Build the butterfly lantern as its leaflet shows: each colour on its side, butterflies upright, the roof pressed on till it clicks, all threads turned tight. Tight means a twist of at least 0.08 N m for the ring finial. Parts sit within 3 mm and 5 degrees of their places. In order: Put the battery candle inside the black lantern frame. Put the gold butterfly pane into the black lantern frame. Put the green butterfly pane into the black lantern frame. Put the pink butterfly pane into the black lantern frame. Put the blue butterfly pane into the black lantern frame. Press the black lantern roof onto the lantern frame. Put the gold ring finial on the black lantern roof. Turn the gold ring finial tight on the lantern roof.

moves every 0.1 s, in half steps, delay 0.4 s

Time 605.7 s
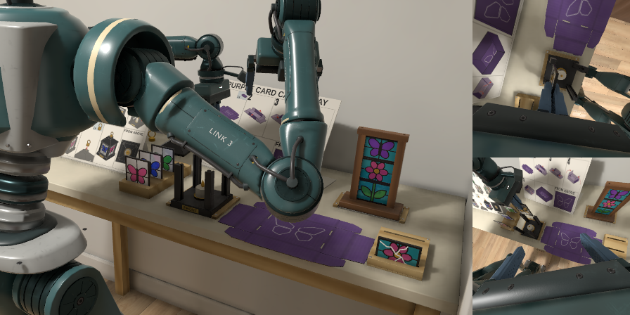C520 R523546481498577564600501503110e522565402 L488587539509599495456500410003e409537546

L499510502
L500510500502502501500
L500510500
L500512500
L500500500500500500500
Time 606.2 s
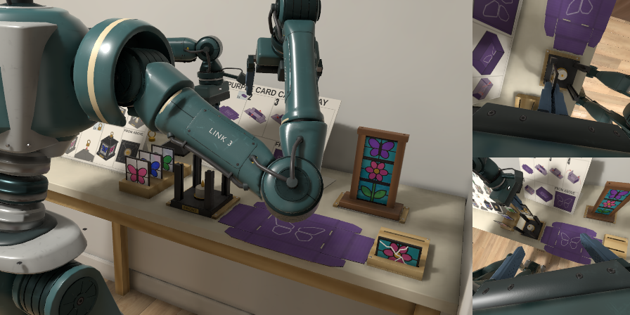C520 R523546481498577564600501503110e522565402 L488588539509599495455500411003e408538546

hold
hold
hold
hold
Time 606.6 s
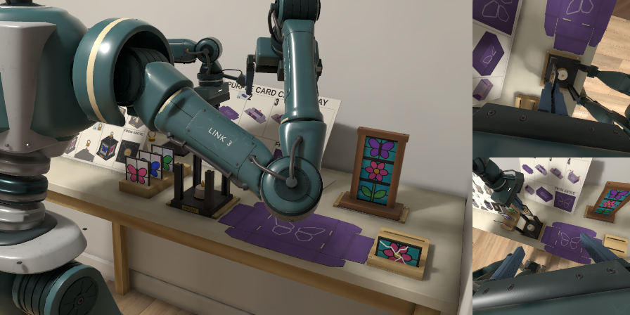C520 R523545481498577564600500503110e522565402 L488589539510599496454501411003e408538546

hold
L500500500499500502500
L498498499
L500494500497498500500
L500496500
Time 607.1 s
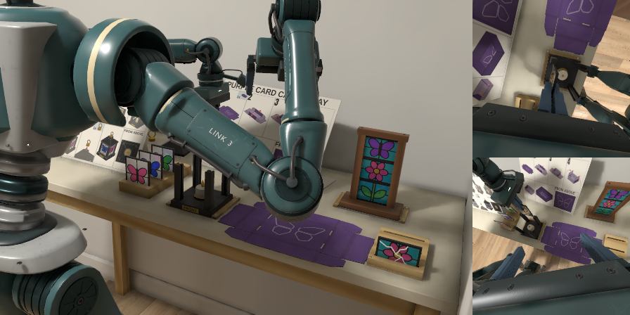C520 R523546481498577564600501503110e522565402 L488589539510599496454501411003e408538546

L502504501
L502508501
L500510500
L500510500
